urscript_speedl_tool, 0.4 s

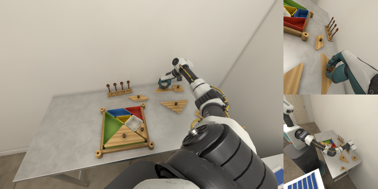R 165 587 633, 0 100 0, -94 0 33, 10, tips 15 34 124, 24 59 125, 7 58 125, -10 43 56, -22 42 51. Base. Head -40 46. Camera 1530, 0 72 69, 100 0 0

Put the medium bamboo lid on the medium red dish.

speedl(in_tool([0.015, 0.032, -0.006, 0.00, 0.00, 0.08]), a=5)
rq_move(255)
set_thumb([0.000, 0.000, 0.000])
set_index([0.000, 0.000, 0.000])
set_middle([0.000, 0.000, 0.000])
set_ring([0.000, 0.000, 0.000])
set_little([0.000, 0.000, 0.000])
set_base([0.000, 0.000, 0.000])
set_head([0.00, 0.00])
